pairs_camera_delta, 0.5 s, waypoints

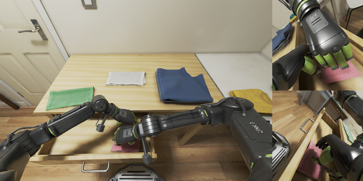R -56 262 560, -5 61 79, -100 -3 -4, 41, tips 15 19 124, 21 74 125, 4 74 125, -12 75 122, -28 77 109. L -47 204 613, 4 71 70, -100 2 3, 40, tips 15 -19 124, 21 -74 125, 4 -75 125, -13 -75 122, -28 -77 109. Base. Head 0 49. Camera 1346, 0 -66 -75

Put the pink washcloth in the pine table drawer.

R: position x=-7 y=+2 z=+2 rotation rx=-0.1 ry=+0.7 rz=+0.7 grip=-1 thumb thumb_x=+0 thumb_y=+0 thumb_z=+0 index index_x=+0 index_y=+0 index_z=+0 middle middle_x=+0 middle_y=+0 middle_z=+0 ring ring_x=+0 ring_y=+0 ring_z=+0 little little_x=+0 little_y=-1 little_z=+1 | L: position x=-10 y=-7 z=-7 grip=+20 thumb thumb_x=+0 thumb_y=+10 thumb_z=+0 index index_x=+0 index_y=-10 index_z=+0 middle middle_x=+0 middle_y=-10 middle_z=+0 ring ring_x=+0 ring_y=-10 ring_z=+0 little little_x=+0 little_y=-10 little_z=+0 | base forward=+0 left=+0 turn_left=+0.0 | head pan=-0.1 tilt=+0.0
